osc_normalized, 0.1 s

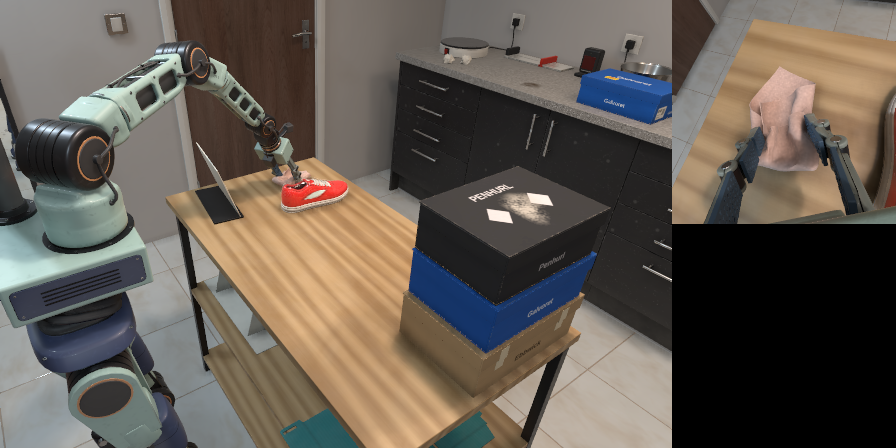R 671 443 29, 45 30 -84, 55 -83 0, 58. Base. Camera -19 -844 762, 48 70 -53, 83 -56 2

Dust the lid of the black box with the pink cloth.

[0.001, 0.002, 0.001, 0.000, 0.000, 0.000, 0.24, 0.000, 0.000, 0.000]
